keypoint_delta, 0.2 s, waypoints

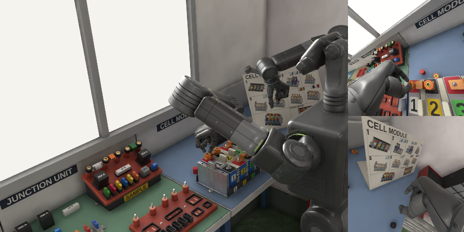R 399 671 1528, 0 100 0, 69 0 73, 21, tips 15 22 124, 15 72 126, 6 44 74, -10 41 66, -22 39 59. L 71 731 1263, 0 100 1, 94 0 -35, 1, tips 15 -35 124, 16 -58 126, 7 -44 74, -10 -40 66, -22 -39 59. Base. Camera 1724, -3 41 91, 100 8 0

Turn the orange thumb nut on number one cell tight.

R501500501502500502496500496t500500500i499500500m500500500r500500500l500500500 L501501500500501519497500477t500500500i500500500m500500499r500500500l501500499 B500500500
